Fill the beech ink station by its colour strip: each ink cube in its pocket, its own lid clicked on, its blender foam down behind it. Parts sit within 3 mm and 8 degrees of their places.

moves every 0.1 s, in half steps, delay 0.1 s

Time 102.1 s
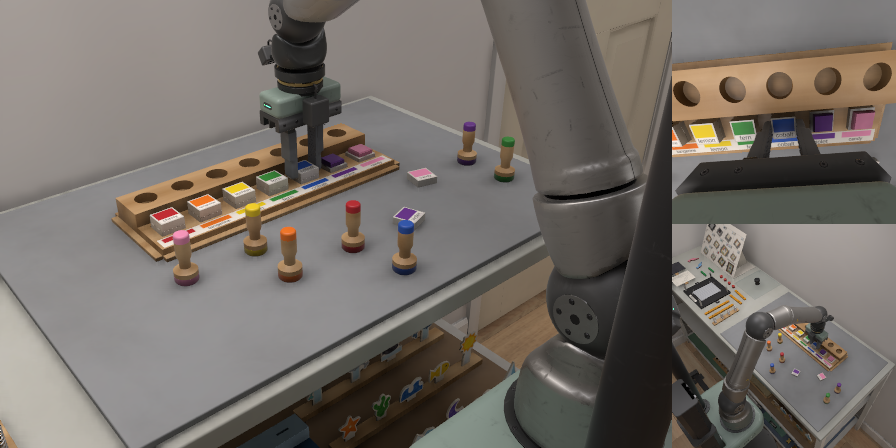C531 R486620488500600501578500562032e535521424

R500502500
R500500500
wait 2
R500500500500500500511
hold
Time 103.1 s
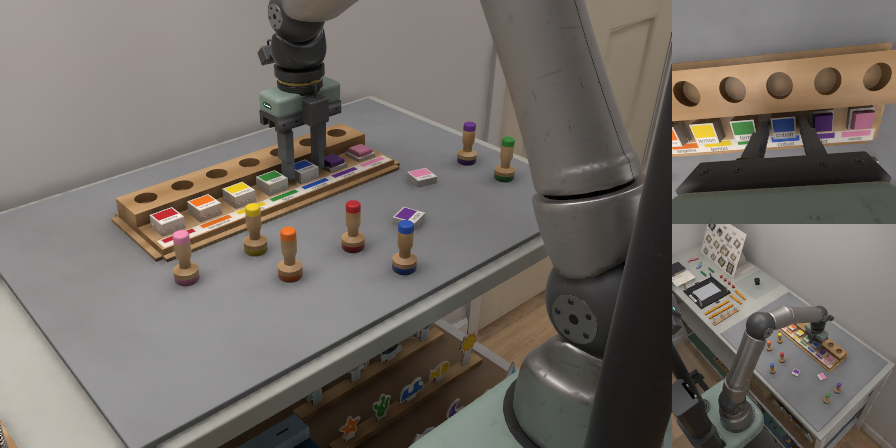C531 R486620488500600500578500562043e535521423

R509468493500490500500
R527464478500488500500
R548466462500486500511
R567476450500486500500
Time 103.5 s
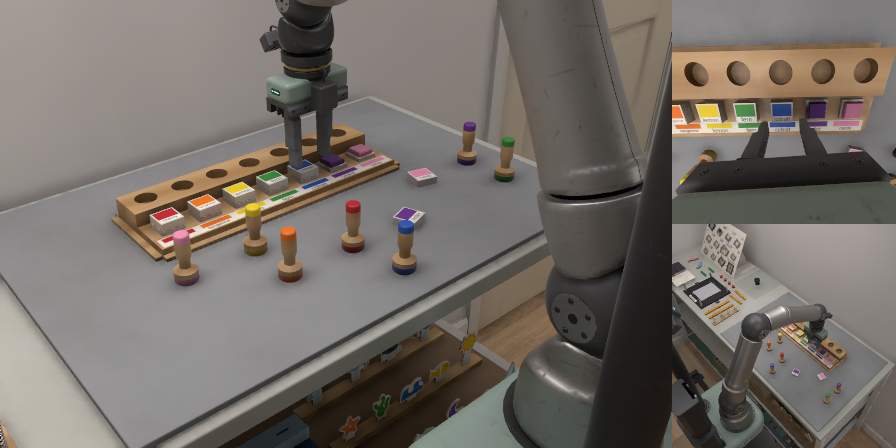C531 R490613484500600500573500568044e539518420

R579488442500486500500
R581494436500486500500
R581500436498488499500
R581506438498488499500
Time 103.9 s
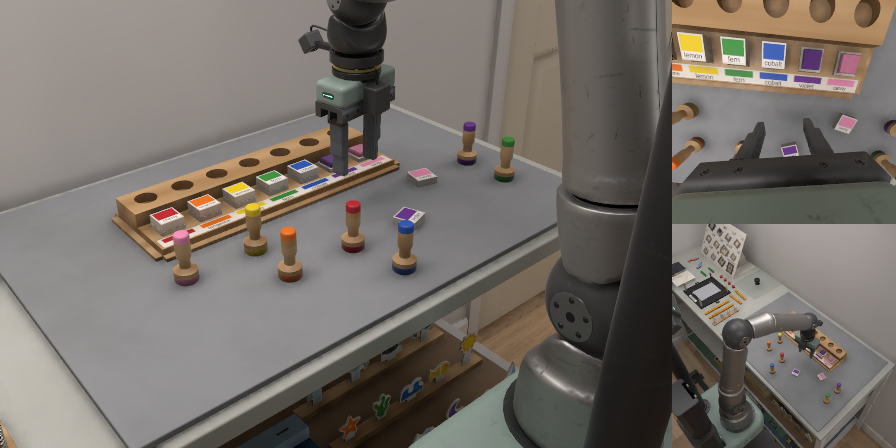C531 R507610471499600501565500576054e551512405

R572514444498486499500
R557522455501486498500
R538528472501488498500
R518530487498490499500
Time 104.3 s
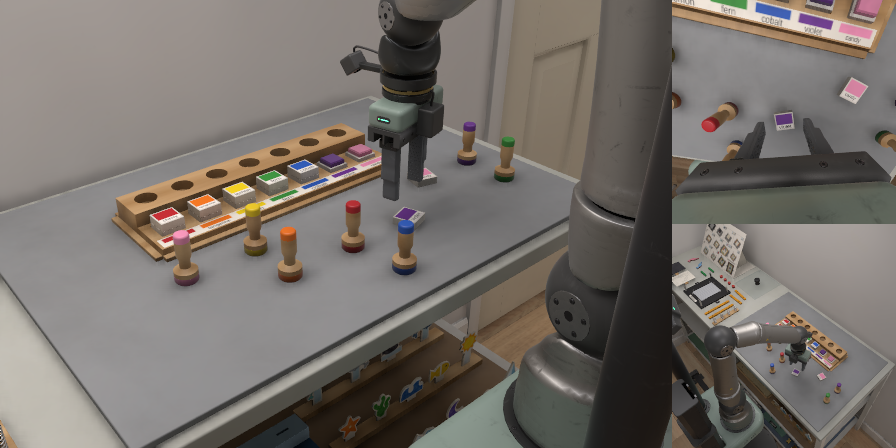C531 R521614460500600501557500582054e560510393

R503526497498492499500
R500518500
R500508500
hold
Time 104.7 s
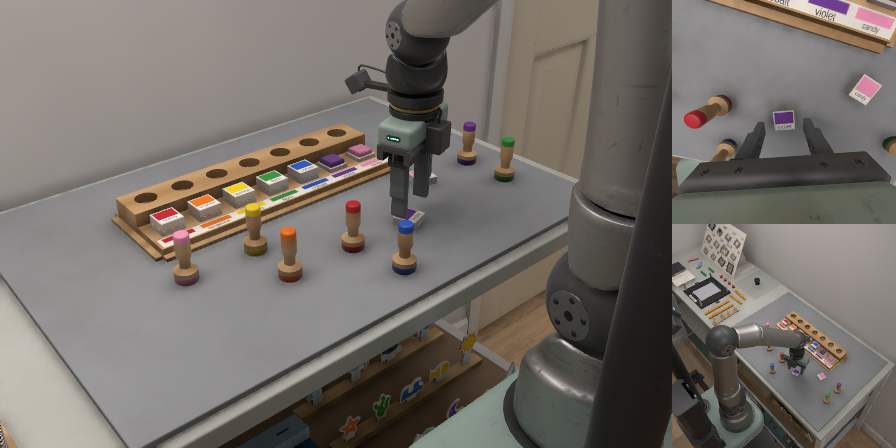C531 R523619459500600500553500585054e559510394

hold
hold
R500512500
R500524500
R499526502
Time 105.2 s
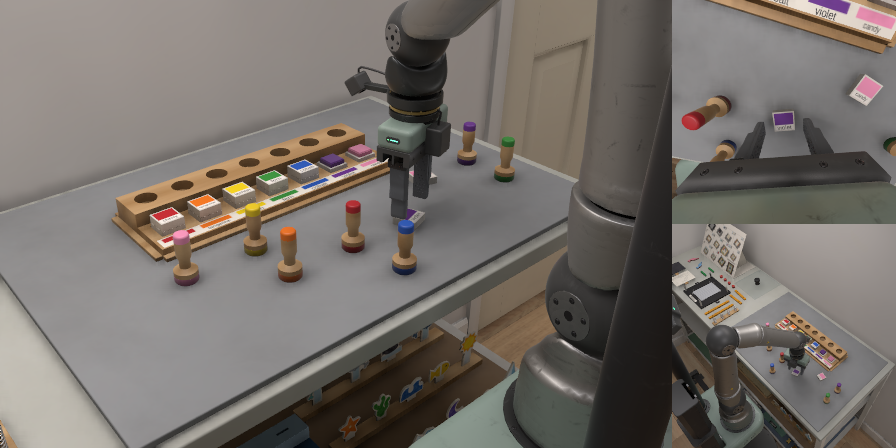C531 R523620459500600500553500585054e559510394

R500518500
R500510500
R500506500
hold
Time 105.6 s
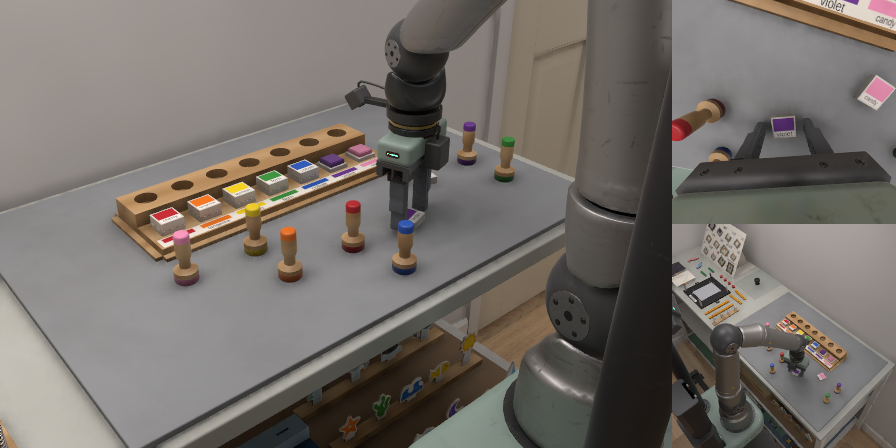C531 R523624459500600500553500585054e557510397

hold
R500500500500500500468
hold
hold
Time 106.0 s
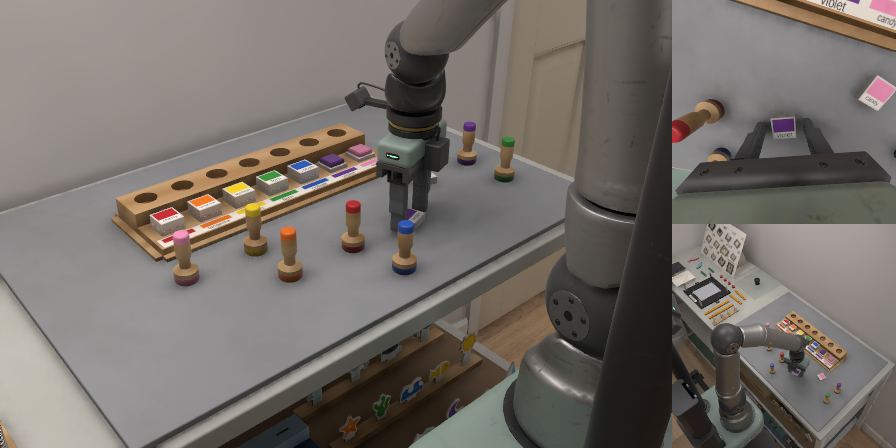C531 R523625459500600500553500585054e557510397

hold
hold
hold
R500486500500504500500
R499472504500508500500
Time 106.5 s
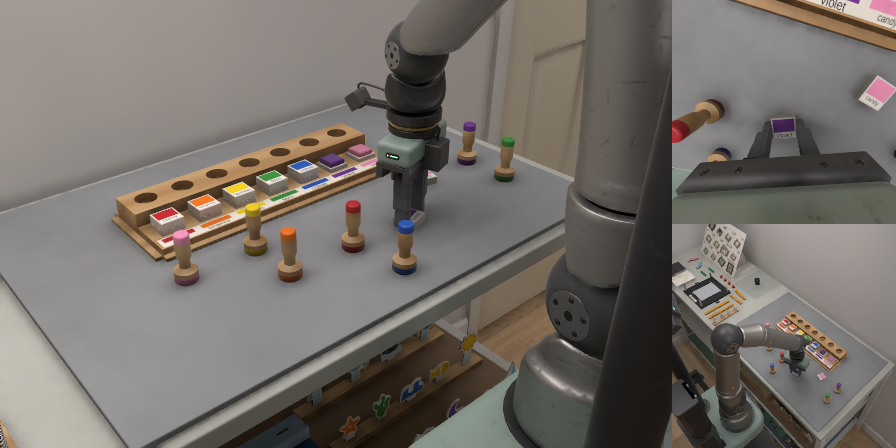C531 R523624459500600500554500584032e557510397

R491456512500512500500
R481446527500514500500
R465450549500514500500
R451462569500514500500
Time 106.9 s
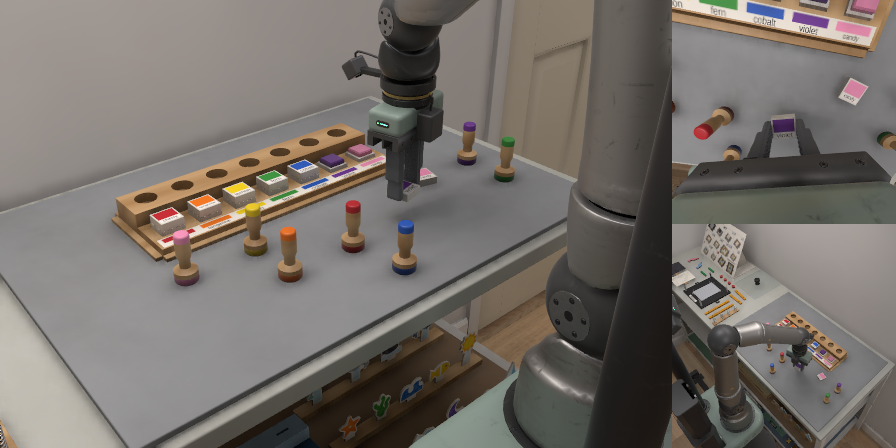C531 R520614464500600500561500579032e558510395

R442480581500512500500
R441492585500512500500
R440500587500514500500
R443504584502514501500
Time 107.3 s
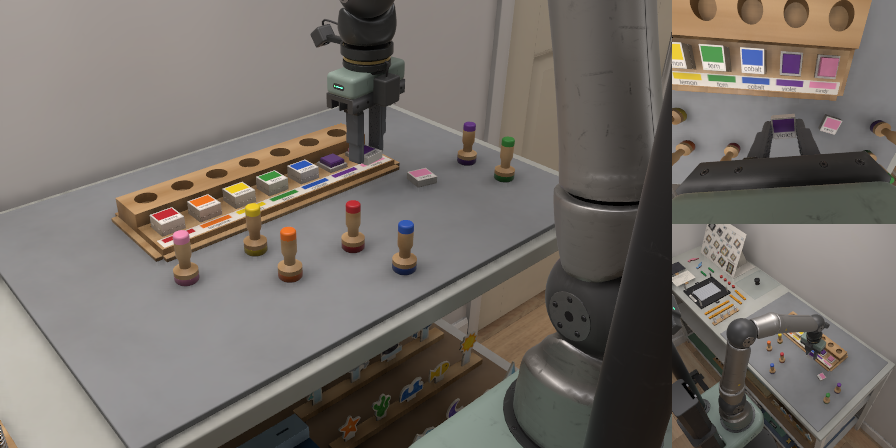C531 R507610482501600499569500572032e550513409

R450508571502514501500
R460512556502514501500
R477520532502512501500
R493526512502508501500
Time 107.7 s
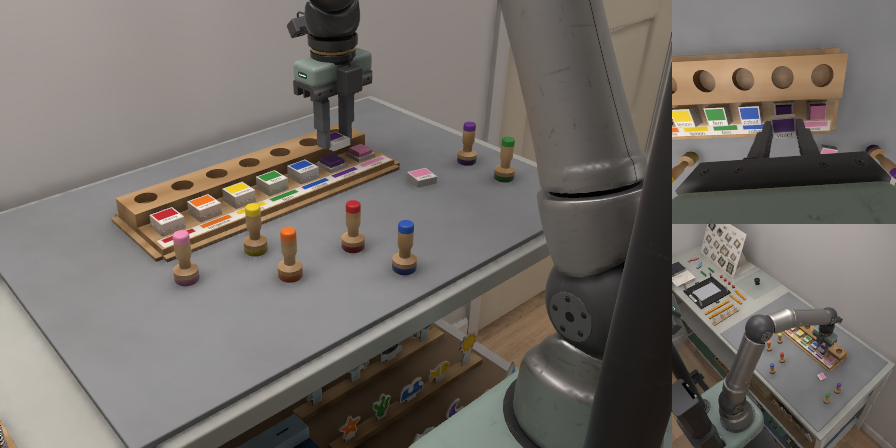C531 R497612496501600500576500565032e540519423

R499522502
R500512500500502500500
R500504500
R500502500
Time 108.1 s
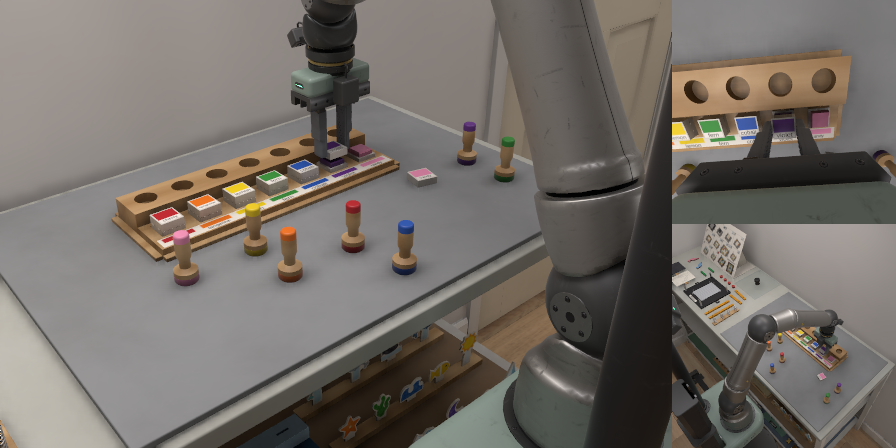C531 R497616497500600500578500562032e539520425

hold
hold
R500506500
R500512500
R500516500
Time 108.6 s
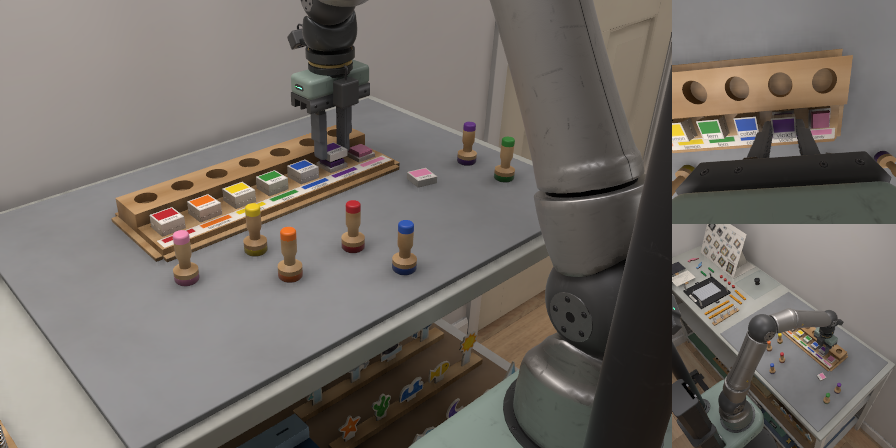C531 R497617497500600500578500562032e539521426

R500514500
R500516500
R500518500
R500522500
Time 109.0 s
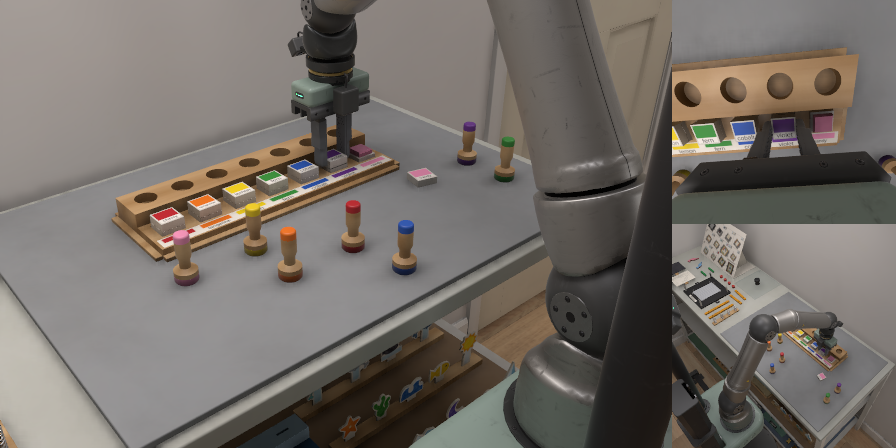C531 R497619497500600500578500562032e538521426

R500526500
hold
hold
R500512500
R500504500
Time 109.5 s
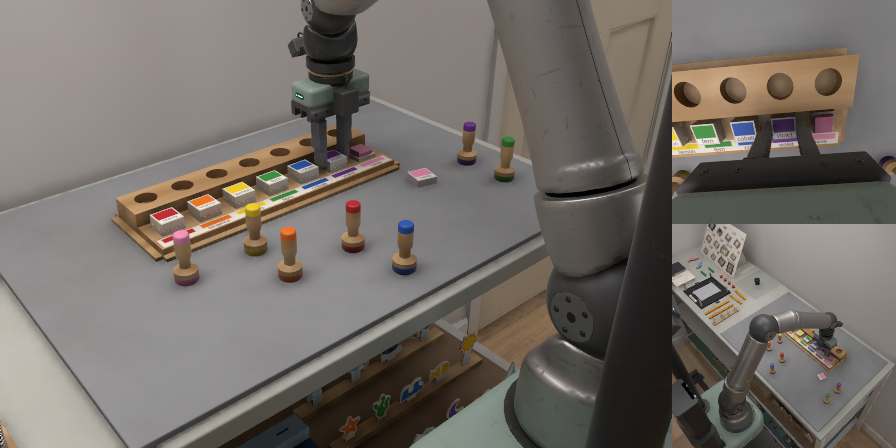C531 R497620497500600500578500562032e538521427

R500502500
hold
hold
R500502500500500500511
hold
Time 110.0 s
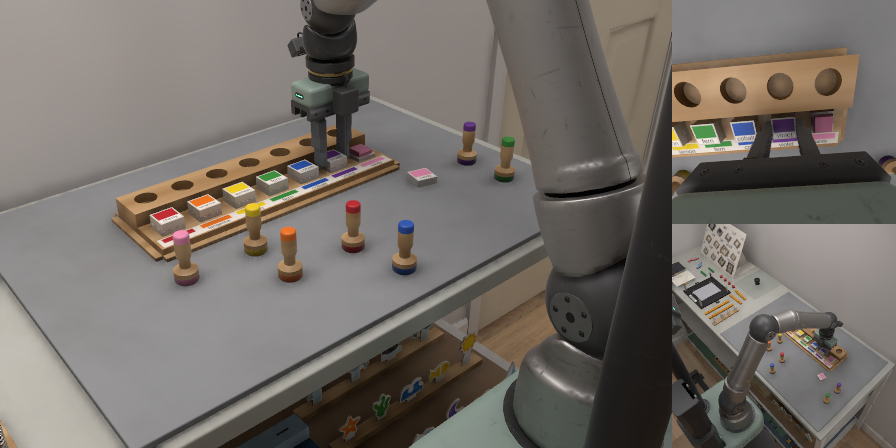C531 R497620497500600500578500562033e538521427

hold
hold
R500492500500502500500
R502480501500504500500
R511468498500508500500
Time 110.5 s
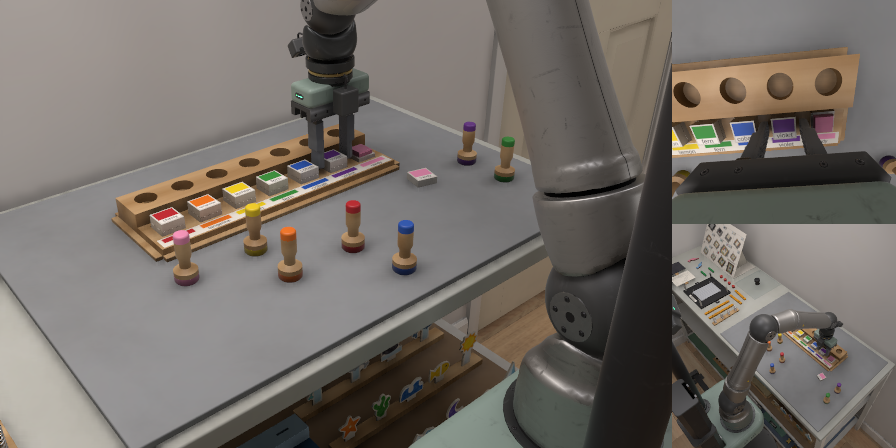C531 R497619497500600500579500562043e538521426

R532460495500512500500
R557464489500512500511
R581478483500512500500
R595492480500512500500
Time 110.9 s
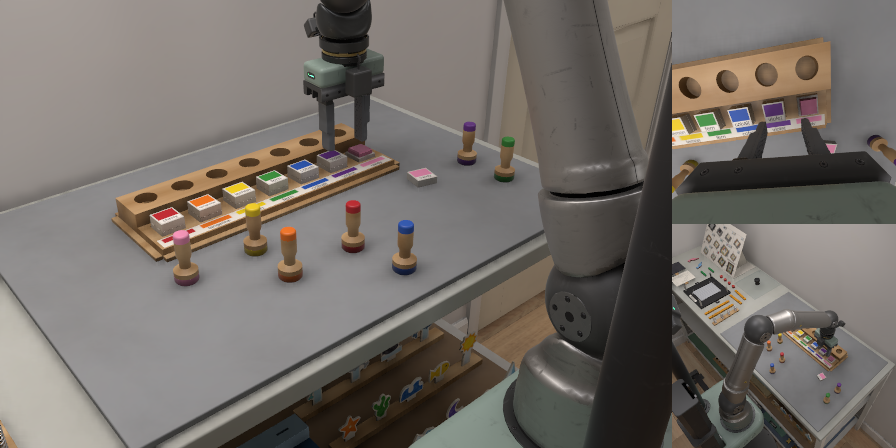C531 R504612495500600500583500556054e543518421

R601500480500512500500
R590510482500512500500
R571522486498512499500
R544530491498512499500
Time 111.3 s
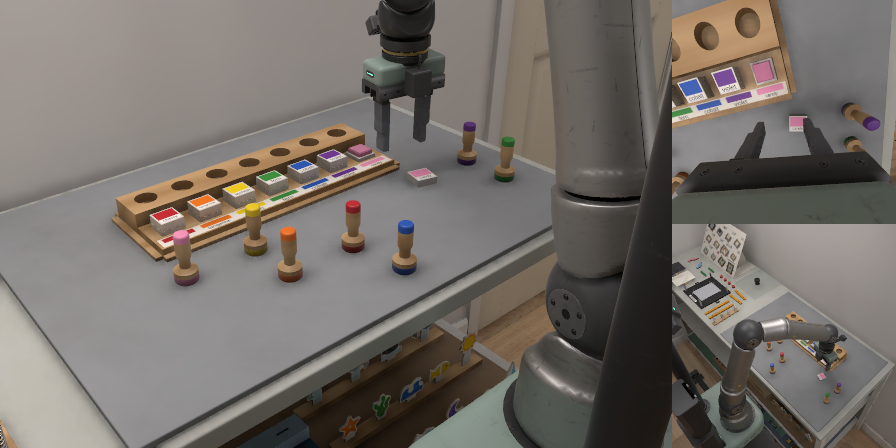C531 R525611491500600501588500548054e551514413

R518532496500510500500
R504526500500506500500
R500518500
R500510500
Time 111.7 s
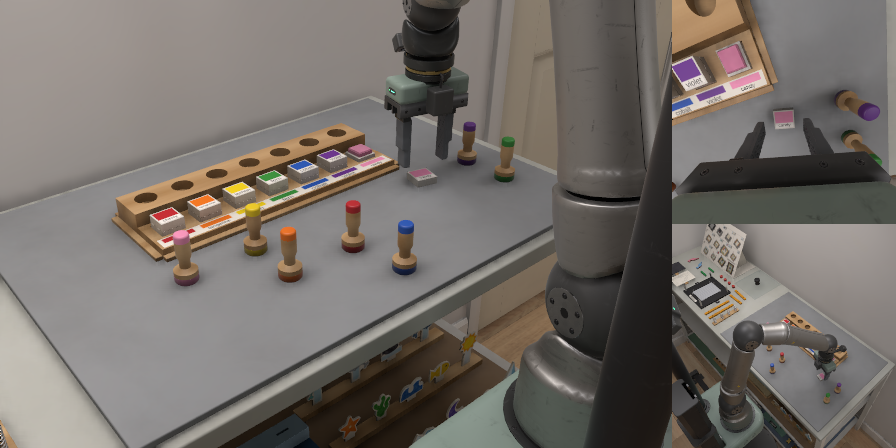C531 R531618490500600500591500541054e552514414

hold
hold
hold
R501512498
